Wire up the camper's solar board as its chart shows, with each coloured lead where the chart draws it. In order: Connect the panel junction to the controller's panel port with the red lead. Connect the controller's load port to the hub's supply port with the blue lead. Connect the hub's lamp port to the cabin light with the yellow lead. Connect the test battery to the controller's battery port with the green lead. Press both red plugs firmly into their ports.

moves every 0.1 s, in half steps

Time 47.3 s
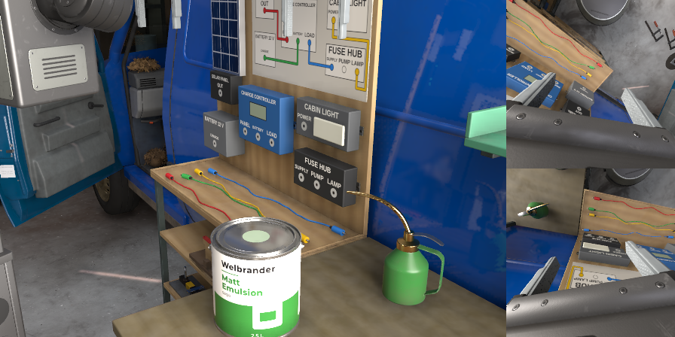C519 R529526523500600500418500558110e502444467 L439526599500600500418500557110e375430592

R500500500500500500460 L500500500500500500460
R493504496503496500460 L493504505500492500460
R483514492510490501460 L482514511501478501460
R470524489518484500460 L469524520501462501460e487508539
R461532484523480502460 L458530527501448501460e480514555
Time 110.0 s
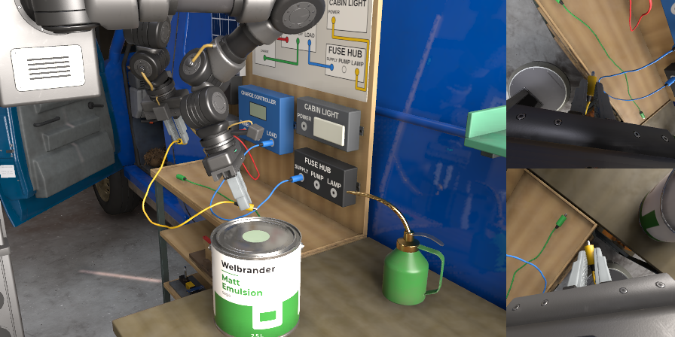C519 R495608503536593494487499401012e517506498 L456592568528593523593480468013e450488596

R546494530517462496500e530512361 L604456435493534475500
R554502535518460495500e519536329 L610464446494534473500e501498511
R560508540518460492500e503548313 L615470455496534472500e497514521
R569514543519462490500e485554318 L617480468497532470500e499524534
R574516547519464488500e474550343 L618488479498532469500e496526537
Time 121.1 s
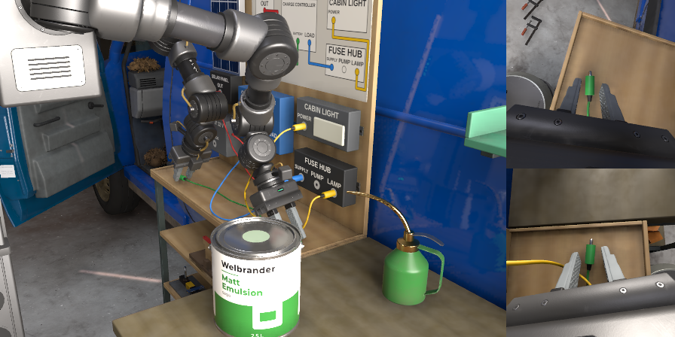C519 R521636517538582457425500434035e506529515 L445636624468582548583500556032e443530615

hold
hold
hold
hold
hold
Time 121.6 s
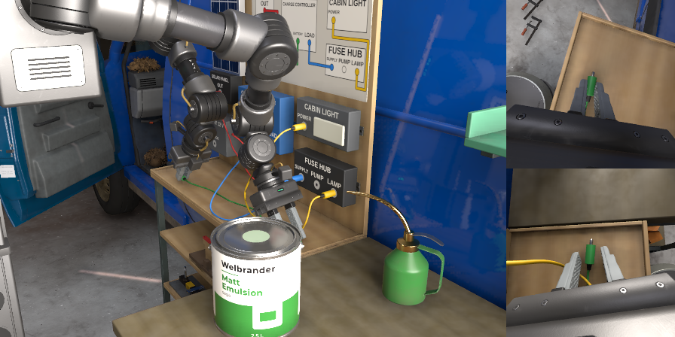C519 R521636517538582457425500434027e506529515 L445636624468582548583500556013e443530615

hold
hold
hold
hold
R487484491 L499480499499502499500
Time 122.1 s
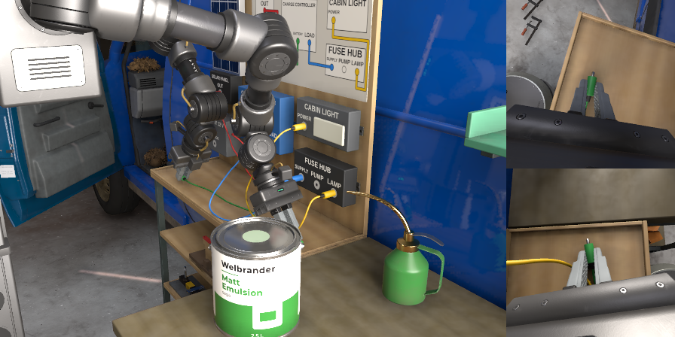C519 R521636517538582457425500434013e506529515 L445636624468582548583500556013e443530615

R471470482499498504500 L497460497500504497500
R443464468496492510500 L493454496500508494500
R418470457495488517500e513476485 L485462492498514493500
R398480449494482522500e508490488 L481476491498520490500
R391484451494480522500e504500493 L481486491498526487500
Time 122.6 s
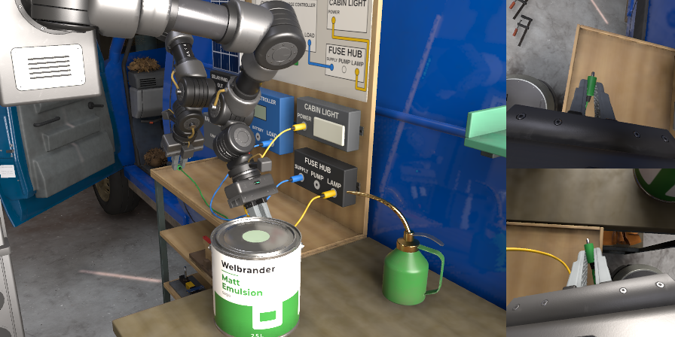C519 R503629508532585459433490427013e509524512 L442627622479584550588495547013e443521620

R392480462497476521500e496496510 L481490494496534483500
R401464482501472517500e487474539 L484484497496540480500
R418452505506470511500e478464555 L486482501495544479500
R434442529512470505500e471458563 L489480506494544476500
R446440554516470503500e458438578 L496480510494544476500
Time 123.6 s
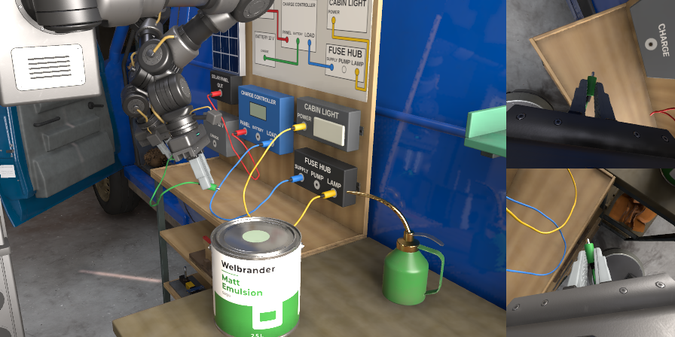C519 R473606529535593492479499402012e494503536 L440620626541584535591463482013e424520648

R483474558510484501500 L507494507498522487500e395504588
R487476553510484501500 L510494504497522489500e386496580
R489478554510484501500 L510494506497522489500e379498572
R491480559508482500500 L510492509497522489500e379510561
R492480560508482500500 L512492511496522486500e393518544
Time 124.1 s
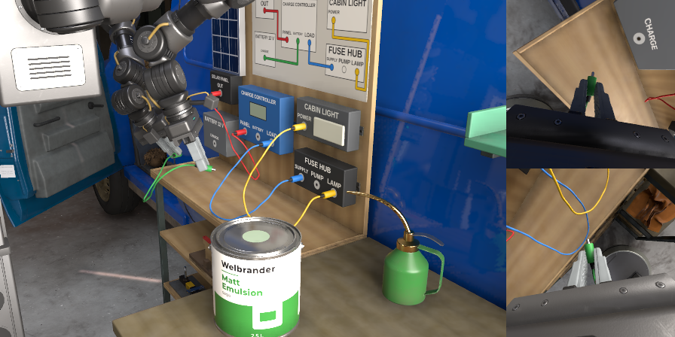C519 R470600543535594504493507400012e491496539 L442619628553581525583455467013e398521666

R493482558508482500500 L515490510496522486500e414516530
R501480574514476496500 L519490512496528483500e412522523
R510482600521468495500 L525492514496536480500e398528521
R524488620525462490500 L528492520496542475500e393528517
R537498624526460489500e538528467 L530492524496542475500e407522511
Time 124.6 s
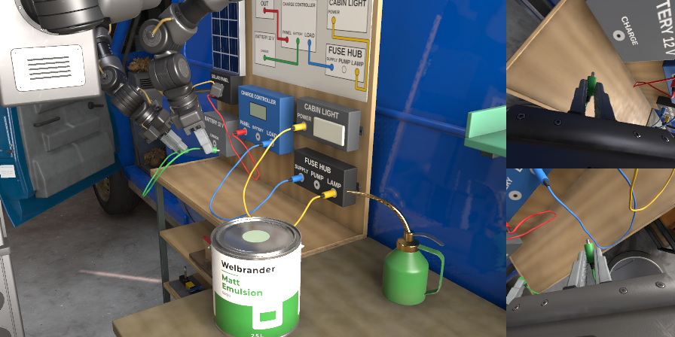C519 R472596566536590526519521404012e491493539 L447617632569572505564442449013e375526673

R551508620526460486500e551546452 L534494522496538478500e434516505
R566512612526462486500e558550441 L539496522496536480500e456512501
R571512598523470486500e549540445 L542496522496530486500e480510498
R568510582519476488500e541530451 L542498524497522489500e491510498
R558506565514484491500e528518463 L538498526498514493500e504508498
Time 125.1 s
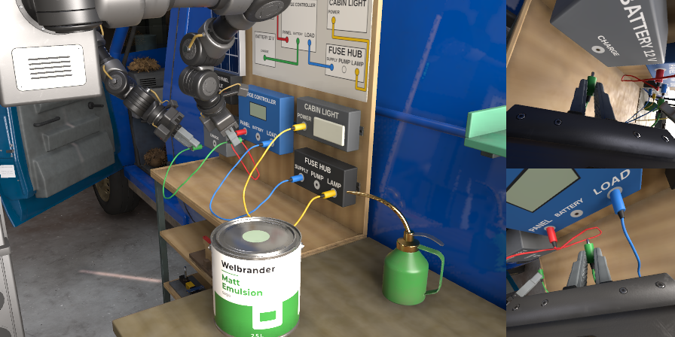C519 R488599591535579551546533417012e502503527 L457617637577562485541434437013e365529673

R545502546508490497500 L534500522498508496500
R530500527 L524498516
hold
hold
R500500497
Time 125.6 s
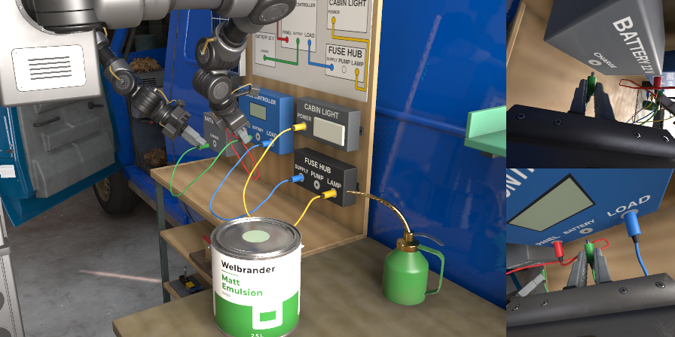C519 R493599596534577554549535420012e504504524 L460616640577561483539433437013e367529673

hold
L501500501
R503500503 L506500505
R509500505 L509498508
R510500506 L509498508
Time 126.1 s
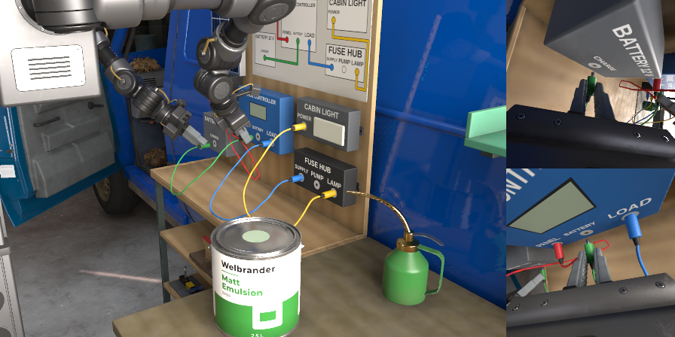C519 R494599597534577554548535420012e505504524 L461616641577561483539433437013e367529673

R510500504 L509498508
R507500504 L509500505
R509500505 L509500505
R510500506 L509500505
R510500506 L510498506501500499500
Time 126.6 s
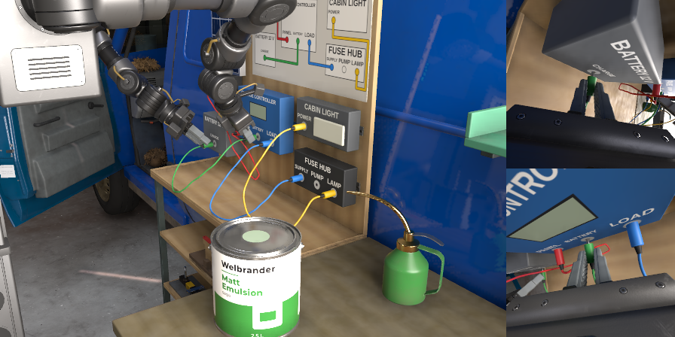C519 R496599598534577554548535420012e505504523 L464616643577561482539433437013e369529673

R513498506501500499500 L513498509
R519498509 L519498512
R528500514501502496500 L527498518503496497500
R538500520503504494500 L535498523503494494500
R548500527505504491500 L544498529503494494500
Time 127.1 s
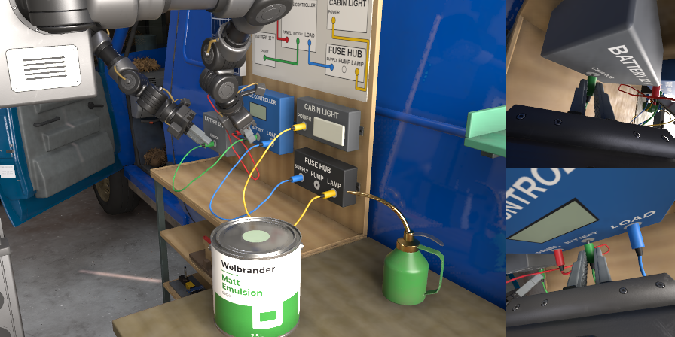C519 R497599598534578553549534420013e505505523 L464616643577561482538433437013e370530672

R556498531 L550498534504494493500
R553498528 L550498534
L549498533504492493500
R550500528508506491500
hold
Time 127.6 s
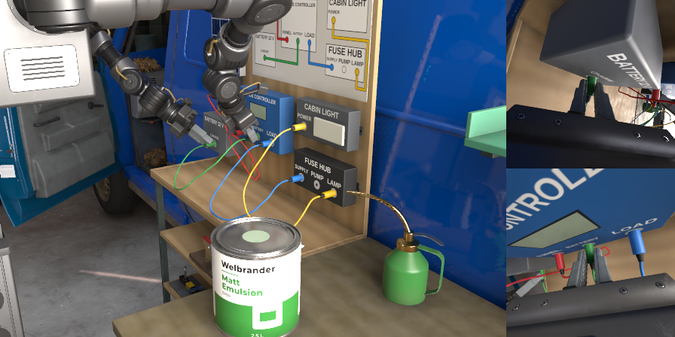C519 R498599599534577553549534420013e505505523 L465616644577561482538433436013e372530672

hold
R542500524 L541498529
R532500518505504494500 L531500519503494494500
R518500510503502497500 L519500512501496496500
R507502504503502500500 L507502504501498499500e496496502
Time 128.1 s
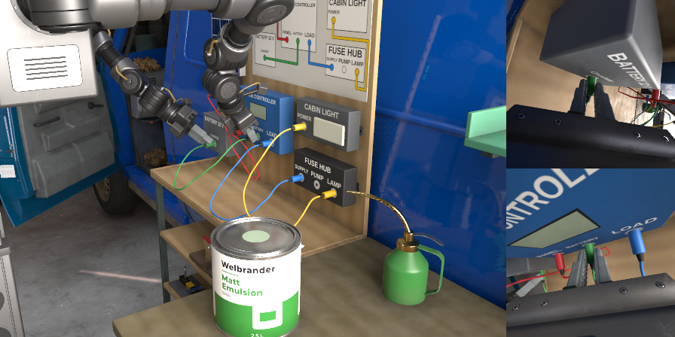C519 R498599599535577553549534420013e505505523 L465616644577561482538433436013e371530672

R497502497 L500502497e496496502
R497502497500500500500 L498502496500500500500
R496502499 L498502496500500500500
L497502497
hold
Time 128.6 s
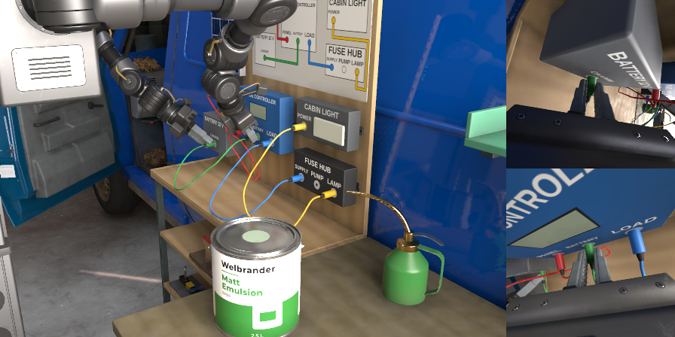C519 R498599599535577554549534420012e505505523 L465616644578560483538433436013e370529673

hold
R500500500500500500500 B500500500
hold
hold
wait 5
R499500499500500500514 L496502496499500501514
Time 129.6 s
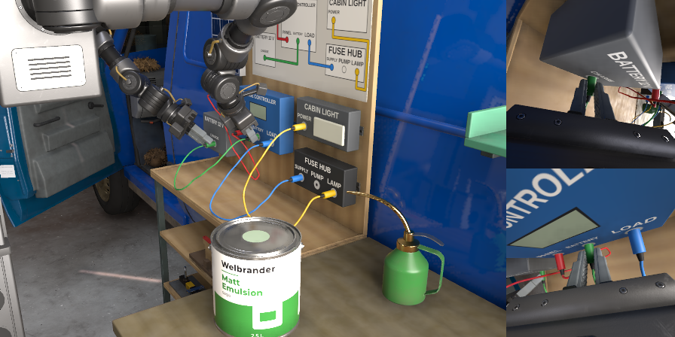C519 R498599599535577554549534420012e505505523 L465616644578560483538433436013e370529672

R496500499
R494500497
hold
R499500499
hold
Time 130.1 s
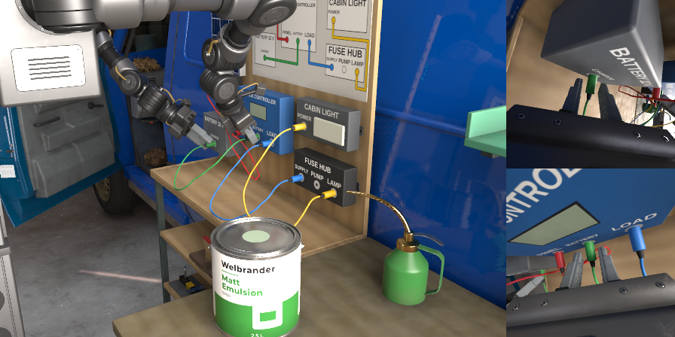C519 R497599599535577554549534420026e505505523 L465617643578561483538433437027e370529673

hold
hold
R497498497 L497496500
R492486488 L485488502
R485470478 L469476502
R477454466 L453462498
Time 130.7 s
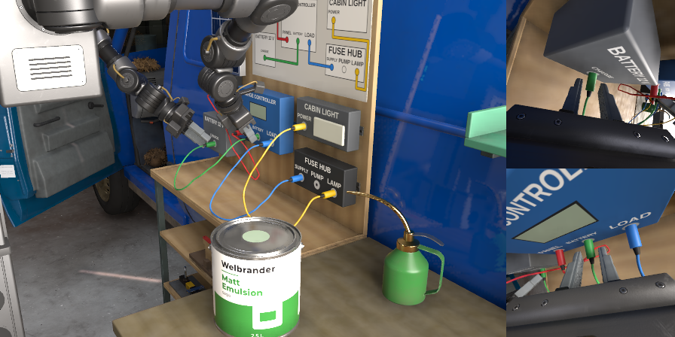C519 R496597597535577554549534420026e506503522 L462615644577561483539433437027e367528673

R468442458 L443452495e425476509
R459436447499500501500e500440492 L434444490
R453432445e490430502 L429440480
R449432443e482424508 L430436473
R449434443e471426520 L433438467
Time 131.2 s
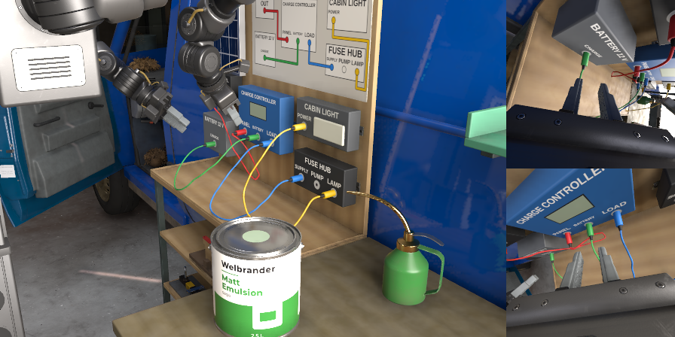C519 R486581585534577554549535420026e505489521 L446601640577561483539433437027e347520675

R453444447e466430523 L442444469
R458450454e460432526 L449452470
R467464465e462444525 L462464474
R476472476 L473474479
R488486487 L488486489
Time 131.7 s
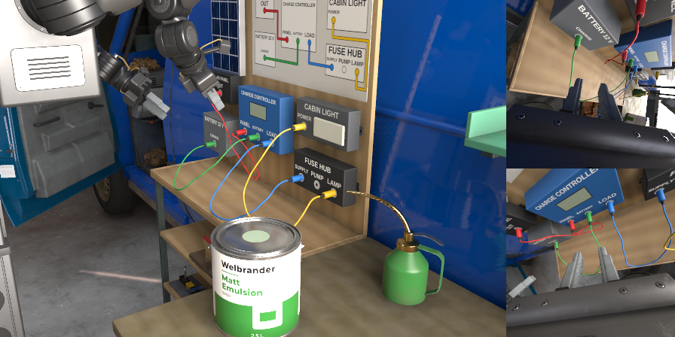C519 R476570574535577554548534420026e496474527 L434590633578561483538433437027e333514673

hold
hold
hold
hold
R502512515503498500500 L512488505506500503500
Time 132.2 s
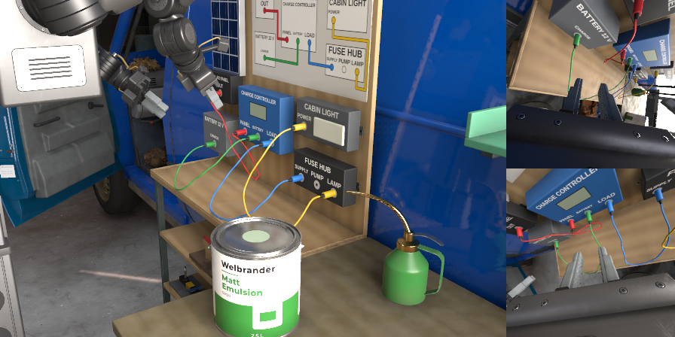C519 R476569574535577553548534419026e495473527 L434589633577561483538433437027e333514673

R506524535506498503500 L526474510510500506500
R513536552509500505500 L543462517516500509500
R518542564510500506500 L555456522521500513500
R518548570510500506500 L561452525522500514500
R518548570510500506500 L562448526522500514500
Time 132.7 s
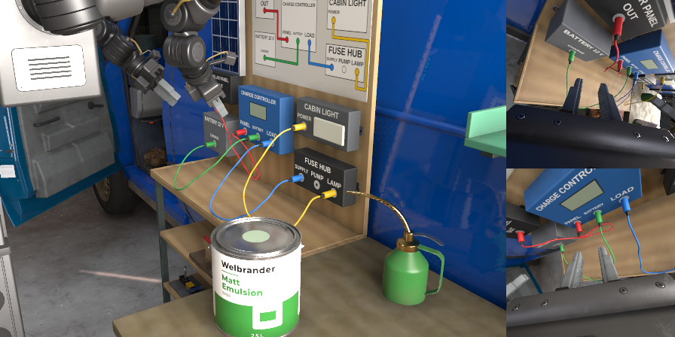C519 R479578587532575558547541422026e502488525 L444580637572568491543445428027e344508675

R517548571510500506500e520576486 L561450528522500514500
R520546571510498506500e516566491 L562454526522500514500
R522546571510498506500e508558494 L567466527521498513500
R525546568509500505500 L571480526518498510500
R528548562506500503500 L566510522512500508500e583484491
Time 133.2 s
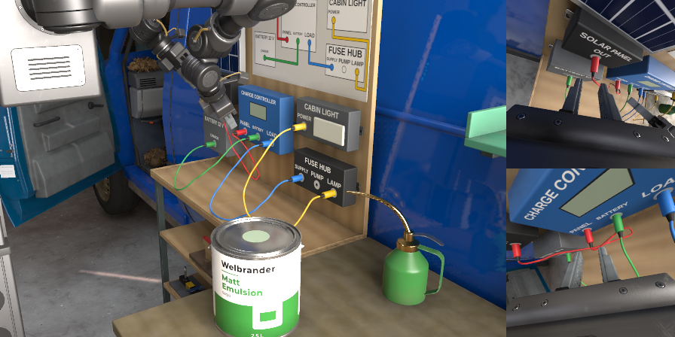C519 R484590604528572564545549425026e505504523 L461570644565576505549464420027e367496676

R529546555 L556534515e563506492
R522538544 L539542511e542518495
R513530533 L527532506
R505516518 L514518502
hold
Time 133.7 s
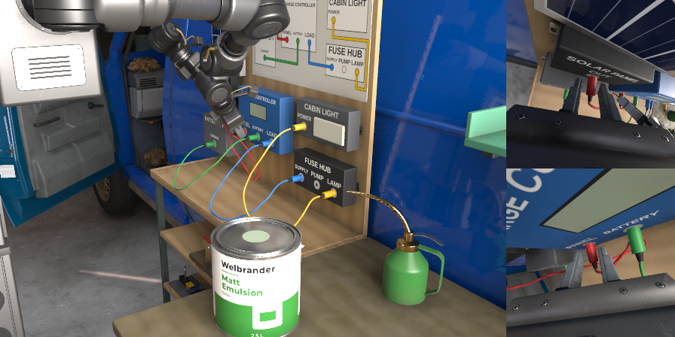C519 R489599614528571564545550426026e502512527 L470578647563577506549466420027e378499674

hold
hold
hold
R500498500500500500474 L500500500500500500473
hold
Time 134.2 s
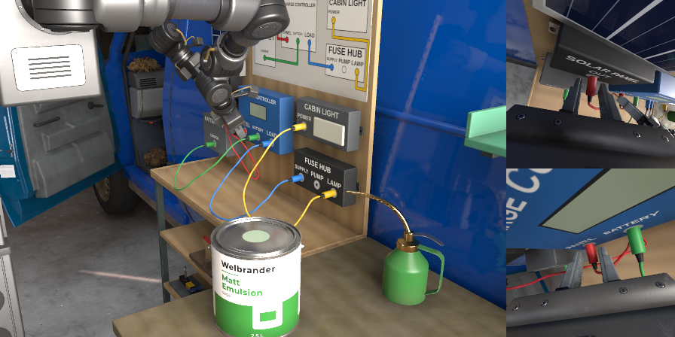C519 R489599614528571565545550426022e502512526 L471578647563577506549466420027e378499674

hold
hold
hold
hold
hold
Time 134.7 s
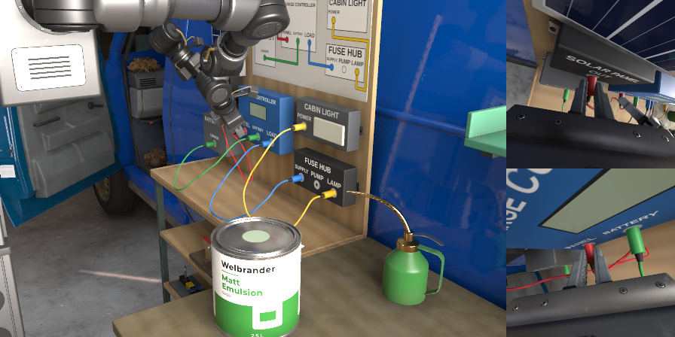C519 R489599614528571564545549426013e502512526 L471578647563577506549466420013e378499674

hold
R509500505503500500500 L509500505501500499500
R518500510503500497500 L518500510501498496500
R526500515504502496500 L525500514
R531500519 L531500519503498494500
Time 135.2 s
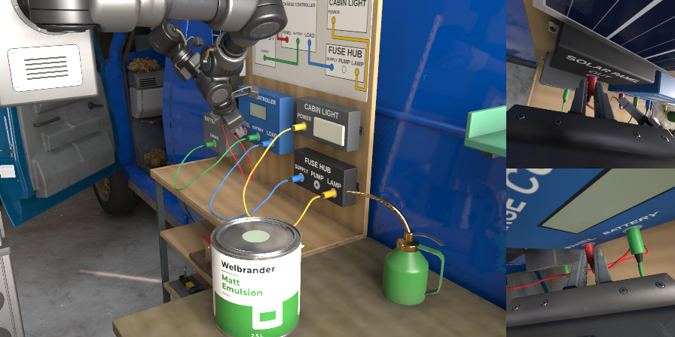C519 R489599614527571565546550426013e502513526 L471578647563577506549466420013e379500674

R532500521 L531500519
hold
R532500518 L531500519
hold
hold
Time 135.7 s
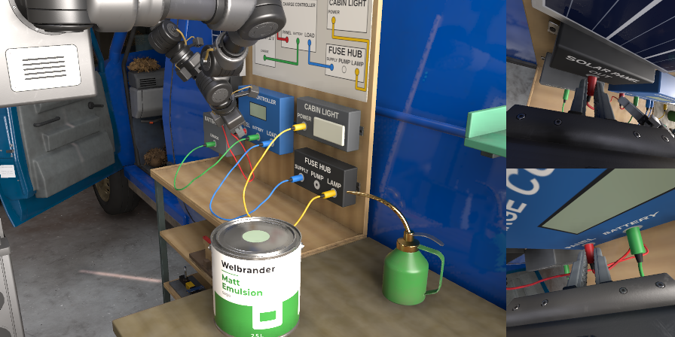C519 R489599614527572564546549426013e502513526 L471578647563577506548466419013e379500674

R523500513 L523500513501498496500
R513500509503502497500 L515500508
R504500504 L506498503501498499500
R499498501503500500500 L499498499
R497498500 L499498499
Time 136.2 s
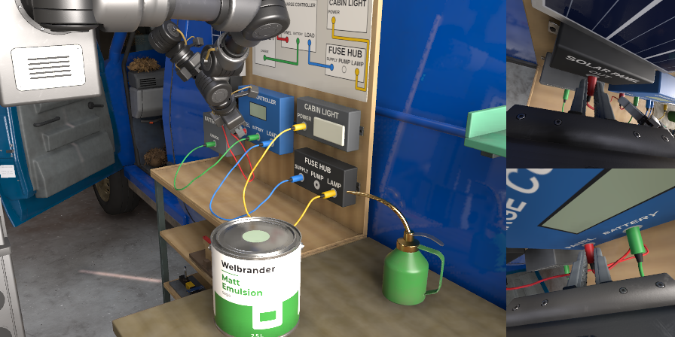C519 R489599614527571565545550426013e503512526 L471578647563577506549467420013e378499675

hold
L500498497499500499500
hold
hold
R501498501500500500500 L506498503
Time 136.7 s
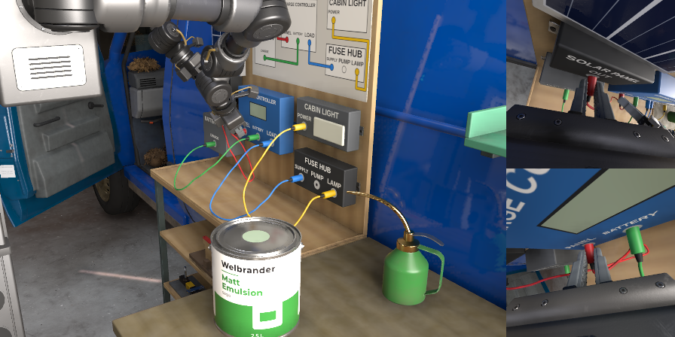C519 R489599614527571565545550426013e503513526 L471578647563577506549466420013e378500675

R504498504 L515496508500502500500
R506498505 L521496513
R509498508 L528496517500500500500
R510498509 L532496521
L535496523
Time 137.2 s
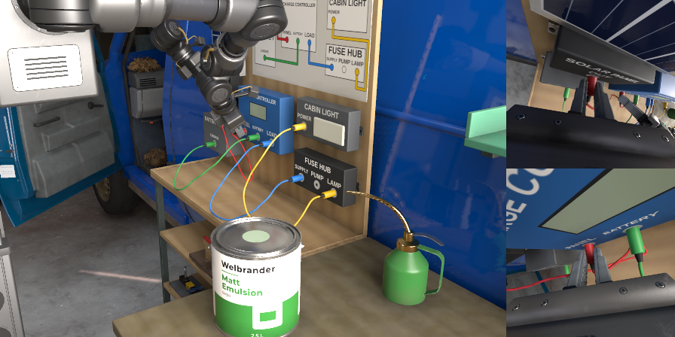C519 R489599614527572564545550426013e502513526 L470578647561579504549466419013e379499674

R513500509 L538496523e511494497
hold
hold
hold
hold
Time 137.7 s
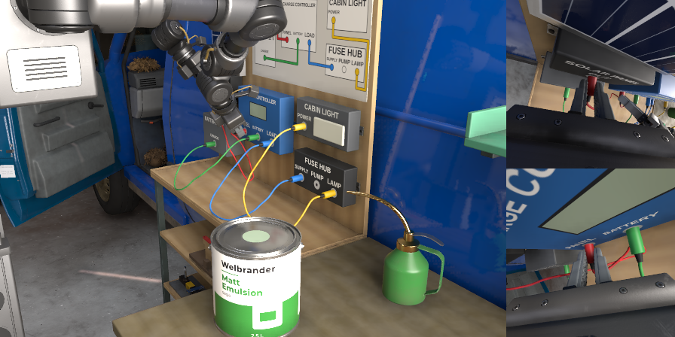C519 R489599614527572564545550426013e503513526 L471578647560580503549466419013e380498674

R507500507 L526496515503498494500
R504500504 L515498508501498496500
R499500501e496494504 L506498503501498496500
R496500499 L497498497500500497500
L497498497
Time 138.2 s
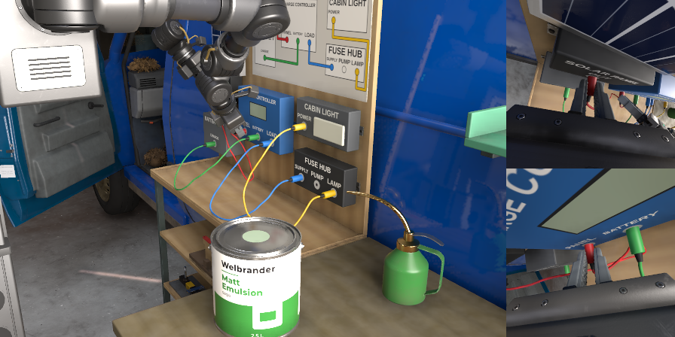C519 R489599614527571565545550426013e503512526 L471578647560580503549466420013e379497674

hold
L497498497
hold
R496498499 L497498497500500500500
hold
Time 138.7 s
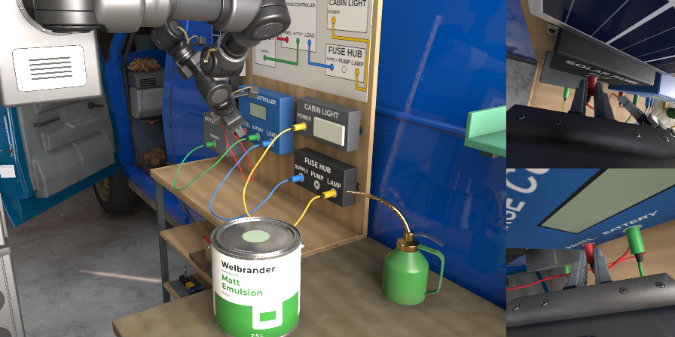C519 R489599614528571565545550426013e502512526 L471578647560580503549466420013e379498674

R497498497
L496498496
R496498499500500500514 L496498496500500500515
hold
hold
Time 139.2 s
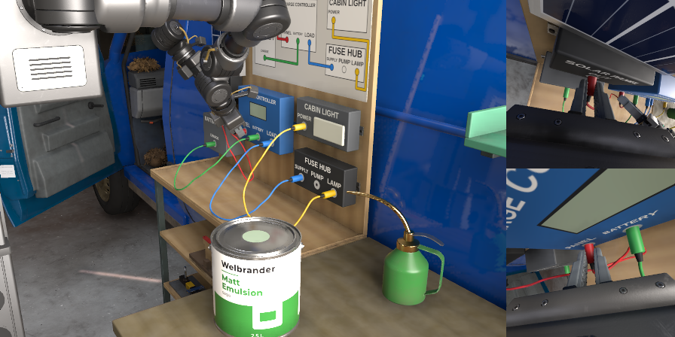C519 R489599614528571565545550426015e502512526 L471578647560580503549466420017e379498674

hold
hold
hold
hold
R501500499
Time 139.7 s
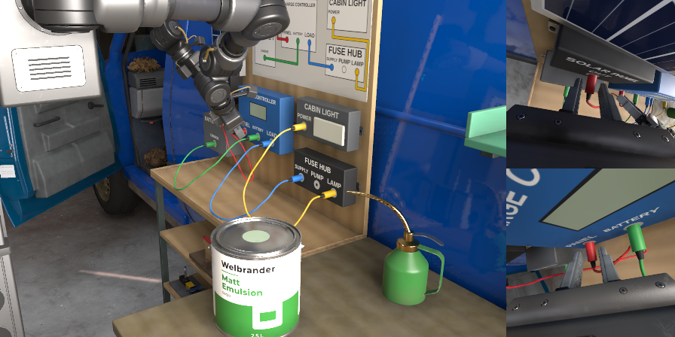C519 R489599614528571565545550426027e502512526 L470578646560580503549466420028e378498674

hold
hold
hold
R495486488 L489484498
R489472474 L476468497
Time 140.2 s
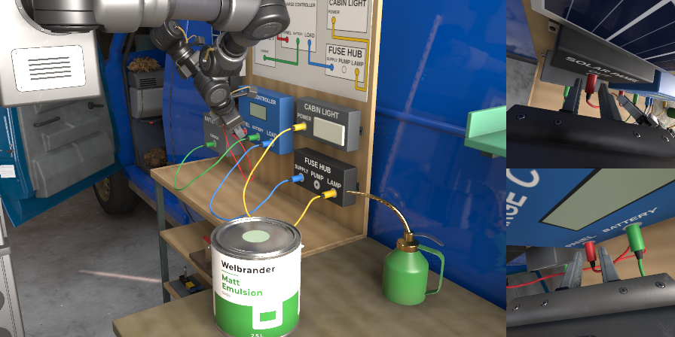C519 R488598613528571565545550426027e503512526 L470577646560580503549466420028e378497674

R478454459 L461452489
R469448448 L451442483
R463438443e508448485 L442434475
R457436437e501438496 L437430471
R454434437 L437432465
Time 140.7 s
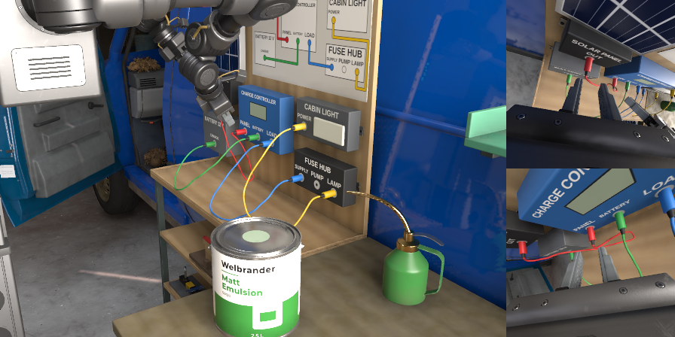C519 R481585600528571565545550426027e506501522 L457562642561579503549466420028e367489675

R451438440 L438436464
R454444446 L443442462
R459452453 L453452466e480458490
R473470468 L467468476e485468492
R486484482 L484484488e495480493
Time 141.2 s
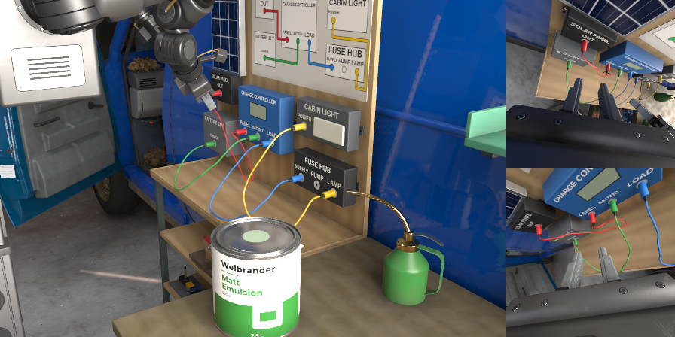C519 R470572588528570565545550426027e501486526 L444549634561579503549466420028e360479673

R494494492 L494494492499502501500e497484495
R495494493 L503498479499506501500e510444482
R494494492 L500498476499506501500e516396461
R494492492 L491490495500500500500e505368443
R495494493 L488486511501494499500e493406454
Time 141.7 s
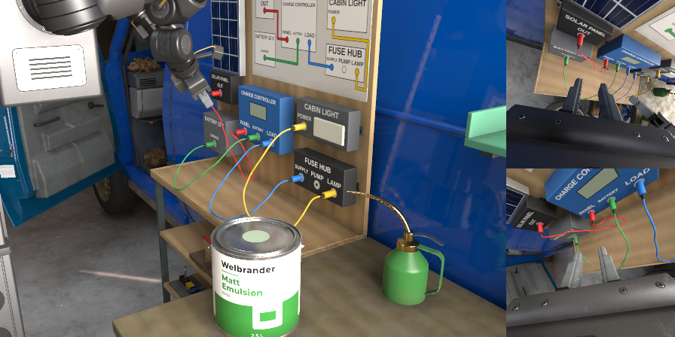C519 R469570586528571565545550426027e498483528 L444548631560580501547466419028e361462667

Le493458478
hold
hold
hold
hold
